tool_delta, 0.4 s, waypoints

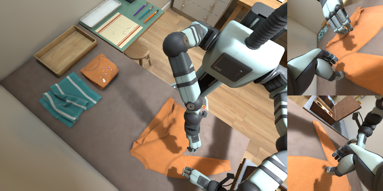R 286 730 42, 1 100 -1, 34 -1 -94, 36, tips 12 15 105, 18 64 105, 3 63 106, -11 64 103. L 278 746 -102, -4 100 1, 84 4 -55, 36, tips 13 -15 104, 17 -64 105, 3 -64 105, -11 -65 102. Base. Camera 1616, 6 93 37, 100 -7 0

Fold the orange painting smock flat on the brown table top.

R553611541499499472501t500500500i500500500m500500500r500500500 L492502527500500500501t500500500i500501500m500499500r500500500 B500500500
